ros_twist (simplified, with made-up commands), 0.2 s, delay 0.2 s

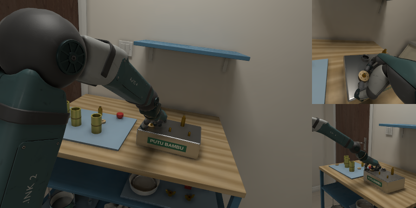R 651 72 76, 19 40 -90, 89 -45 -2, 23, tips 16 20 107, 17 72 108, 6 44 65. Camera 39 -225 458, 84 39 -37, 46 -88 12

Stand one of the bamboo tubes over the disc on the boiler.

twist: {linear: {x: 0.000, y: 0.000, z: 0.082}, angular: {x: 0.00, y: 0.00, z: 0.00}}
gripper: {position: 0.023}
thumb: {thumb_x: 0.000, thumb_y: 0.000, thumb_z: 0.000}
index: {index_x: 0.000, index_y: 0.000, index_z: 0.000}
middle: {middle_x: 0.000, middle_y: 0.003, middle_z: 0.007}
